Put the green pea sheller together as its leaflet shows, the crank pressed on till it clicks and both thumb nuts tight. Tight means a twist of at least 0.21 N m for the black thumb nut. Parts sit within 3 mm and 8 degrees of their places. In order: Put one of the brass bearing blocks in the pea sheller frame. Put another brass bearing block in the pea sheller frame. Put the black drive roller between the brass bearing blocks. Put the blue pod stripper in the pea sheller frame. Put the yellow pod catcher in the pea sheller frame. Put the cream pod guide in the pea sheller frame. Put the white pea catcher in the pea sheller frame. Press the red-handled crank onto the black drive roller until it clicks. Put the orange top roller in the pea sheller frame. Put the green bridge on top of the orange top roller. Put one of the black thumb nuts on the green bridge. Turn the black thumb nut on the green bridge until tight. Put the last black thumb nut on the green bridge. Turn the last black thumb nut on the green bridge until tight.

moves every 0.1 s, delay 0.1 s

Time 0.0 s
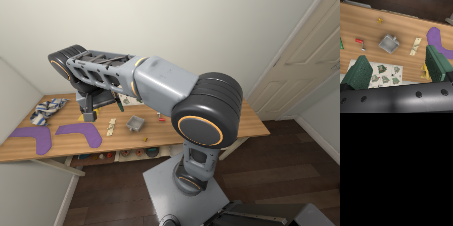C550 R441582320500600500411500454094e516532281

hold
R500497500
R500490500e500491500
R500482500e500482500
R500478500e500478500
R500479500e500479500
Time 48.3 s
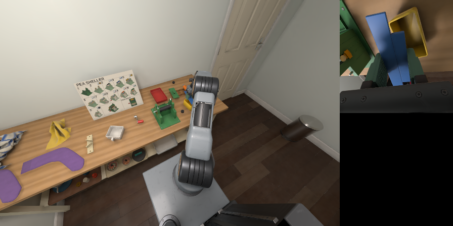C550 R538655418473596500592525531036e536570344

R442474491500501533500
R445471489501502533500
R449467488502503533500
R452462487502504533500
R454459486503505533500
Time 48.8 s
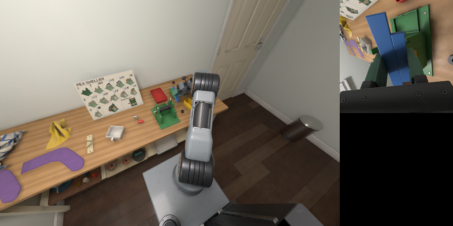C550 R508641413424565503563572530036e533564340

R459458485504508533500
R465458483504511533500
R475464483503513530500
R483472485502514526500
R491481486501515522500
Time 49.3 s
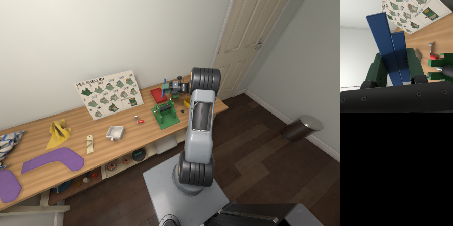C550 R488620405403513522519594529036e529555333

R496489486500515518500
R500496487498515515500
R503502487497515512500
R505508487497516510500
R507513488496515508500
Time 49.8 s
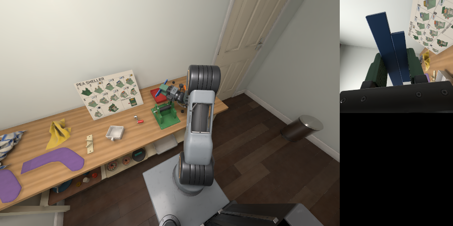C550 R486614397414483549496597526036e526551329

R509519488495515505500
R511523486494515504500
R512529484492516502500
R513535484491516501500
R515541482490515499500
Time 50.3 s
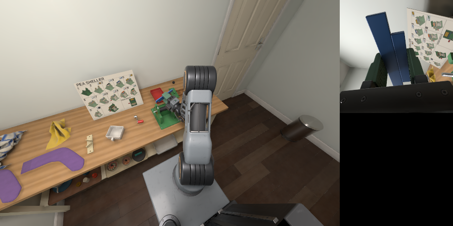C550 R492625390434482573493598518036e524553331

R515545481489515497500
R512541485491513497500
R507535492493510497500
R500529505495506498500
R493522516
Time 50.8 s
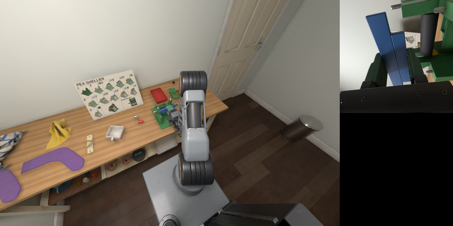C550 R498647382454498589500600502036e521563340

R491515518499501500500
R493509513
R497504506
R499501502
hold
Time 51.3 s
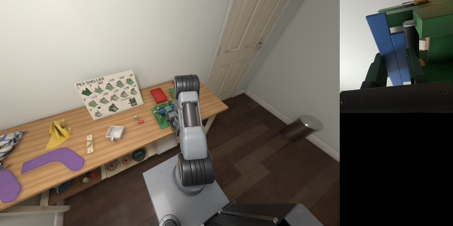C550 R495654389456500590500600500036e517570344

hold
R499503502
R499507503
R499511502500501500500
R500513501
R500513500
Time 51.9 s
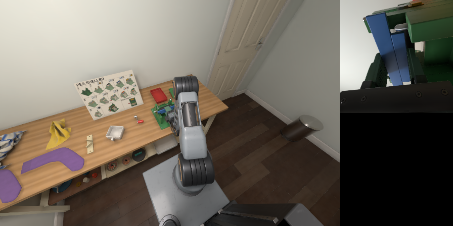C550 R495657390457500590500600500036e516572345

R501510500
R500506500
R500502500
hold
hold
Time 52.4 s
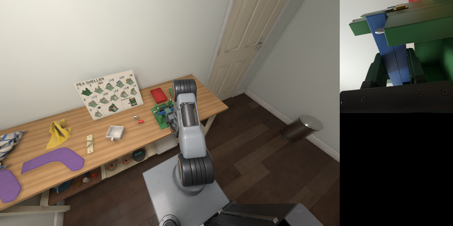C550 R495661390457500590500600500036e515577348

R500500500500500500514
hold
hold
hold
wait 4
R503500494
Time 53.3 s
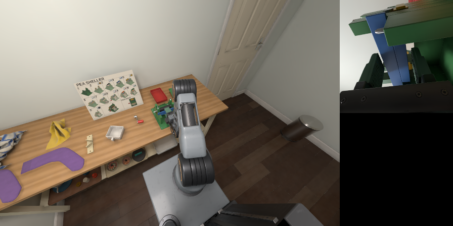C550 R495661390457500590500600500050e515577348

R506500487500500500466
R509497481501499500500
R510493479502498499500
R505482487503495499500
R498471499505492498500
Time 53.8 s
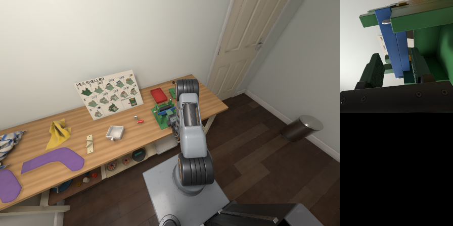C550 R498660382456500590501600501044e519576348

R493458507509490498500
R491450510511488498500
R489446510512487497500
R488447509513487496500
R487452508513487494500
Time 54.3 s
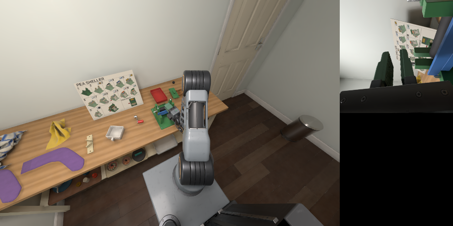C550 R495637385439488579504598517016e524559337

R487458506512487492500
R487466503510488492500
R487471501510488492500
R487474500510487491500
R487476500511487490500
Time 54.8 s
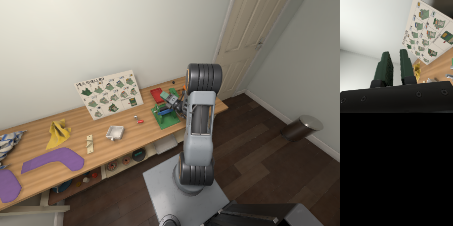C550 R487616388421483559510591539016e525547324

R488481499511488489500
R488485499510488487500
R489488499510487486500
R489492498510487485500
R491497499510486483500
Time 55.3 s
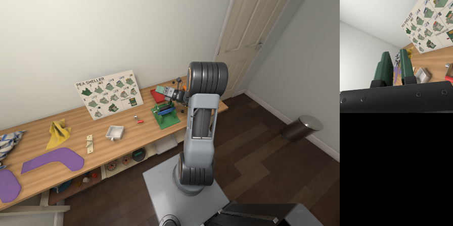C550 R481606387407494536517579559016e525543318

R492501499511486481500
R494506500512486478500
R496511500512486476500
R500516501512485474500
R504520502512485473500
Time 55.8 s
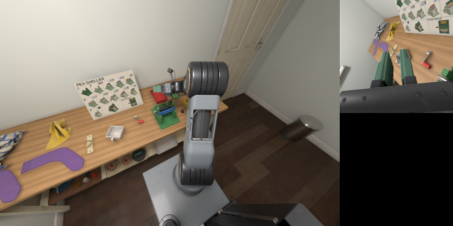C550 R477608387404525512525556579016e524542316

R507525503513484471500
R510529502513484470500
R513531502513483470500
R515532502513482470500
R516533502513480470500
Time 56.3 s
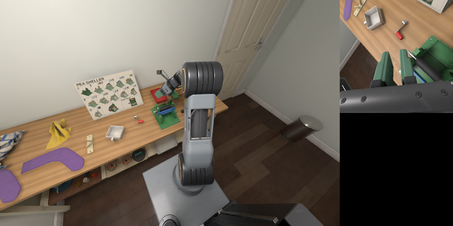C550 R481622388429571497519522596016e521543317

R516533501513479471500
R515535498512477472500
R513536495510475473500
R509535492508475476500
R505531492506478480500
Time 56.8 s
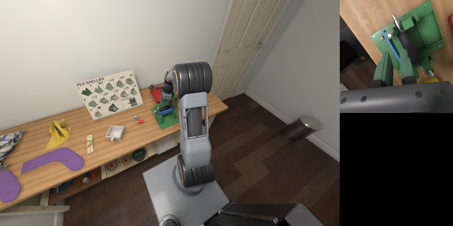C550 R490641388476597497482499598016e514545320

R503523493504483486500
R502514495502489491500
hold
R500502499
R500500500
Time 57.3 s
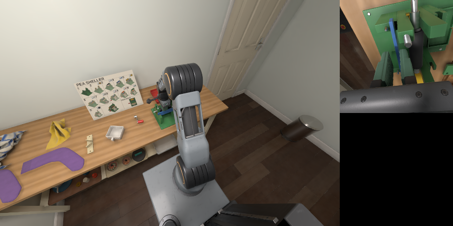C550 R491651385500600500456500590016e510547322

hold
R500500500
R500504500
R500510501
R500516501
R500518501500500499500
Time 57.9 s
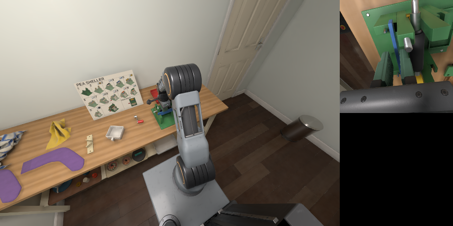C550 R491654385500600500456500590016e509548323

R500516500
R500512500
R500507500
hold
hold
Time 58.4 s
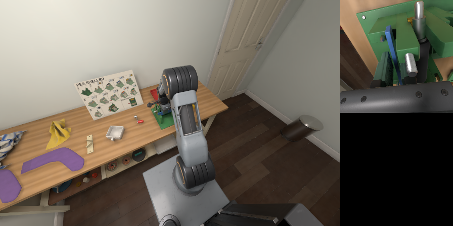C550 R491660385501600500456500590016e508552327

R500500500500500500484
hold
hold
hold
hold
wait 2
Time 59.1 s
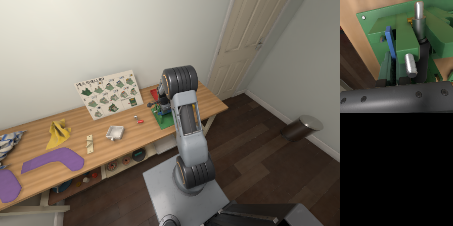C550 R491660385501600500456500590005e508552327

hold
R500494500
R500487500
R500479499
R500472499
R500466499
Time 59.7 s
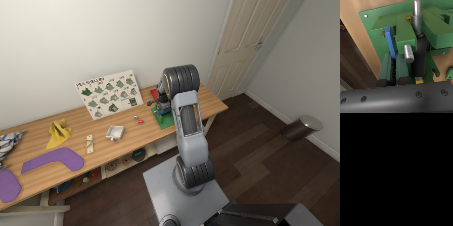C550 R491655385500600500456500590005e509549324

R500462500
R499467504
R496476510499500500500
R490487520
R485496529
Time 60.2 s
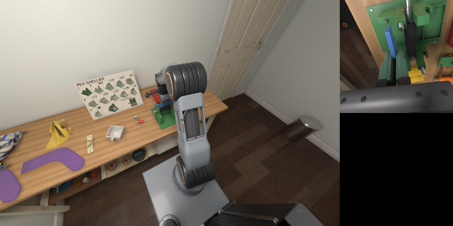C550 R491638387500600500456500590005e511544318

R483500534
R484503532
R489511521
R494520511
R498527503
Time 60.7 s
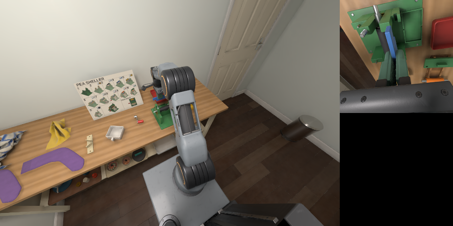C550 R483639402501600499456501590005e506554329

R500530500
R501525499
R501516499
R501507499
R500502499
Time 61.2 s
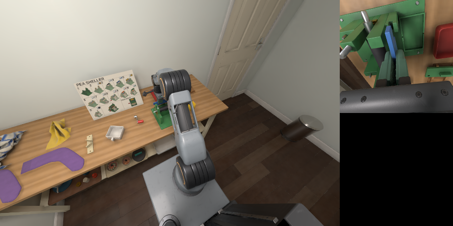C550 R483652403500600499456501590005e504559334

hold
hold
R500501499
R501503499500499500500
R501505499
R501508499
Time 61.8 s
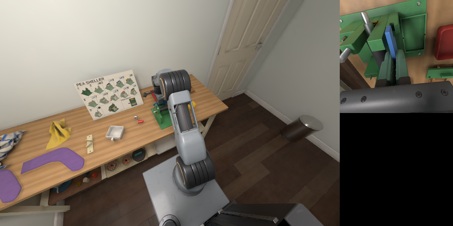C550 R483653402500600499456501590005e504559334

R500510499
R500510500
R500508500
R500506500
R500503500
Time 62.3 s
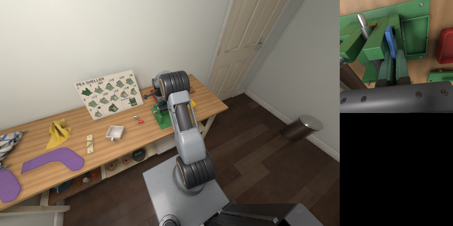C550 R483658402500600499455501590005e504561335

hold
R500501501500500500500
R499501501
R499501501
R499501502
hold
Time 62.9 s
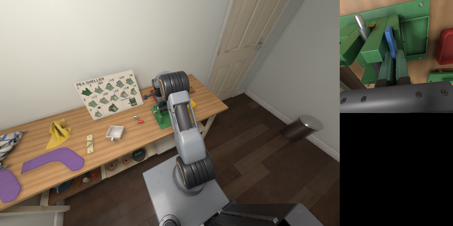C550 R483658402501600500455501590005e504562336

hold
R500501500
R500501499
R501502499
R501502500
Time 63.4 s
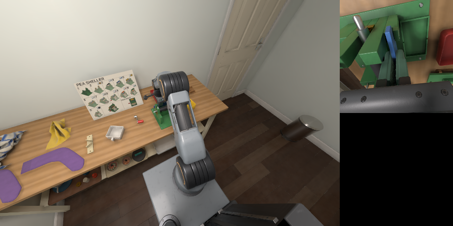C550 R483659402501600500455501590005e504562336

hold
R500501499
hold
hold
R500502500
R500504500
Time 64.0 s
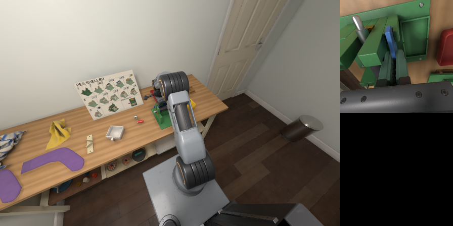C550 R483660402501600500456500590005e504562336

R500505500
R500505500
hold
hold
hold
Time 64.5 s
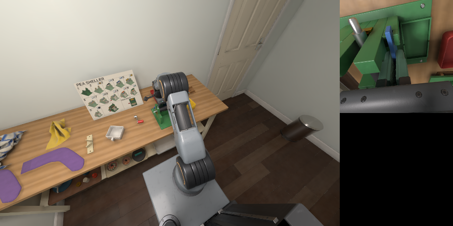C550 R483662402501600500456501590005e503563337

R500500500500500500510
hold
hold
hold
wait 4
R500493500
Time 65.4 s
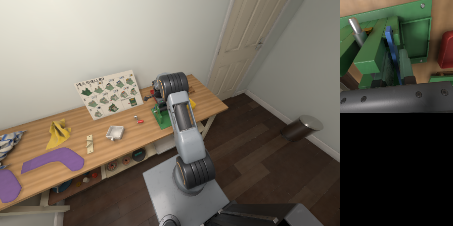C550 R483662402501600500456501590015e503564337

R500485500
R501473500
R503466502500502500507
R509467511500507500500
R517474521500513500500
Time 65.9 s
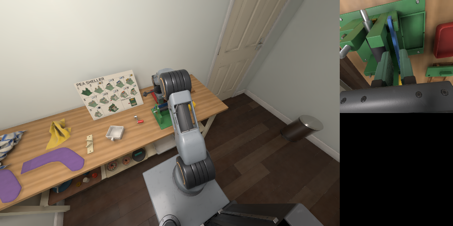C550 R484650403501600500458500591015e505559334

R527482530500520500500
R535488534500526500500
R543499530500529500500
R548509522500531500500
R551517514500531500500
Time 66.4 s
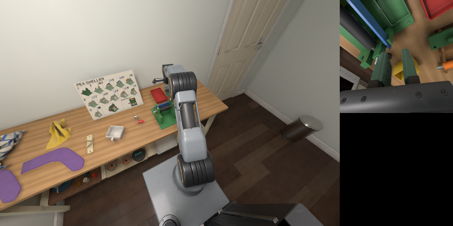C550 R502644418500600499500501600022e512564339

R551520509501529500500
R551523507501529500500
R551522506500529500500
R552523507500530500500
R550522507501529500500
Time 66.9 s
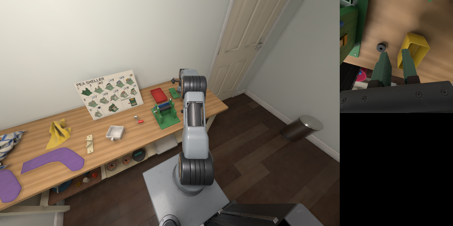C550 R529655423500600499554501584022e524571345

R545520506500526499500
R538517504500522499500
R526512503500515500500
R516507502501509500500
R508503501
